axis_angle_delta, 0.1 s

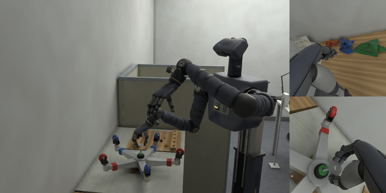R 441 -349 922, 0 0 -100, 95 -31 0, 30, tips 16 23 125, 24 69 125, 7 68 125, -10 43 56, -22 42 51. L 546 96 1279, 0 0 -100, -100 0 0, 96, tips 15 12 123, 21 -106 124, 4 -106 125, -13 -107 122, -28 -104 102. Base. Camera 1134 1150 1672, -42 -87 -26, -90 43 0

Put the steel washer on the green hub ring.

right position: 0.4 0.8 -0.8; rotation: 0.71 -0.63 0.31 0.3; gripper: 1.5; thumb: 0.0 1.2 -0.2; index: -0.1 -0.5 -0.1; middle: 0.0 -0.7 -0.2; ring: 0.0 0.0 0.0; little: 0.0 0.0 0.0
left position: -0.1 -0.1 0.0
base: 0.0 0.0 0.0
